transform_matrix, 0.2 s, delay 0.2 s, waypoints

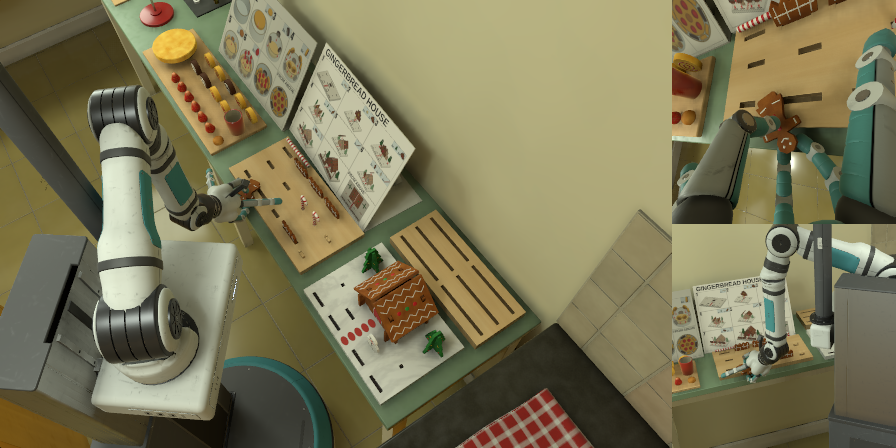R 50 540 26, 27 64 -72, -28 -66 -70, 26, tips 0 -21 147, 111 -36 130, 13 17 147, -12 17 147, -113 -36 129. Base. Camera 463 -302 1370, -9 50 -86, 99 9 -6
matrix: 0.922 -0.275 0.272 0.050 -0.387 -0.662 0.642 0.540 0.003 -0.697 -0.717 0.026; gripper: 0.026; thumb: 0.000 -0.021 0.147; index: 0.111 -0.036 0.130; middle: 0.013 0.017 0.147; ring: -0.012 0.017 0.147; little: -0.113 -0.036 0.129
base: 0.000 0.000 0.000

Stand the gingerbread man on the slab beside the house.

matrix: 0.920 -0.278 0.275 0.052 -0.391 -0.663 0.639 0.543 0.005 -0.696 -0.719 0.032; index: 0.113 -0.037 0.129; ring: -0.013 0.017 0.146; little: -0.112 -0.037 0.129
base: 0.001 0.000 0.000
